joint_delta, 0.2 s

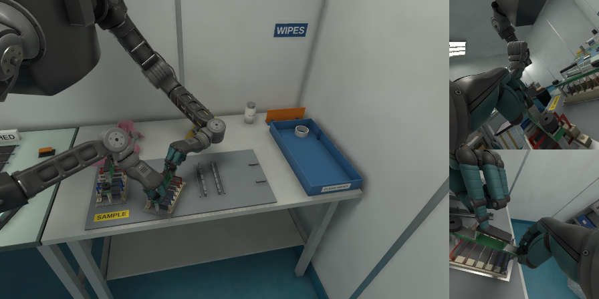R joints -24 30 -44 129 148 81 -104, 265 -140 897, 0 2 -100, 93 -37 -1, 19, tips 14 31 124, 24 65 125, 5 65 125, -10 43 55. L joints 24 17 -55 72 114 -86 -105, 291 -47 931, -47 -54 -70, 47 53 -71, 0, tips 21 -44 80, 20 -48 125, 6 -44 74, -10 -40 66. Torso joints 518. Base. Camera 484 -707 1568, 0 78 -63, 100 5 5

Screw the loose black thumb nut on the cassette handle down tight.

R498498499501498504502504t500497500i499503500m500503500r500500500 L496500497494493504495500t500500500i500513494m501500501r500500500 B500500500
